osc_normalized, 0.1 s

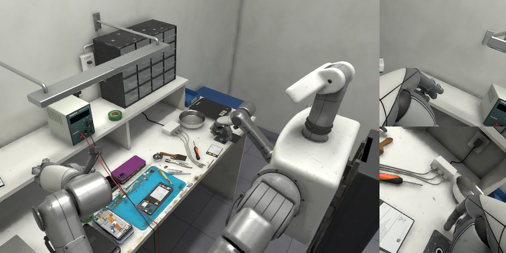R 511 -402 25, 0 -5 -100, 100 4 0, 38, tips 13 13 128, 16 88 129, 7 47 80, -11 43 71. L 575 404 396, 52 -64 -57, -81 -59 -8, 104, tips 9 10 133, 25 -112 135, 7 -113 135, -11 -113 131. Camera -2 705 964, 44 -68 -59, -82 -57 5

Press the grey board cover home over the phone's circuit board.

[0.001, 0.002, -0.024, 0.000, 0.000, 0.000, 0.26, 0.000, 0.000, 0.000, 0.000, 0.000, 0.000, 0.000, 0.000, 0.000, 0.000, 0.000, 0.000, 0.000, 0.000, 0.000, 0.000, 0.000, 0.000, -1.00, 0.000, 0.000, 0.000, 0.000, 0.000, 0.000, 0.000, 0.000, 0.000, 0.000, 0.000, 0.000]
